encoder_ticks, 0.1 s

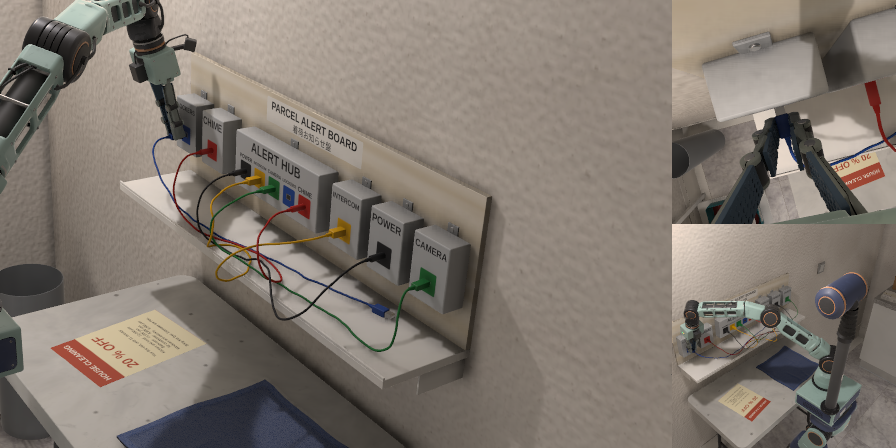R joints -29 51 18 44 -27 77 45, 630 368 128, 27 -5 -96, -3 -100 4, 15. Torso joints 408. Base. Camera -378 -1409 835, 58 70 -41, 79 -61 7
1716,2629,2254,2548,1741,2924,2559,15,408,0,0,2048

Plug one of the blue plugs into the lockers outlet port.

1715,2636,2252,2536,1737,2922,2556,0,408,0,0,2048
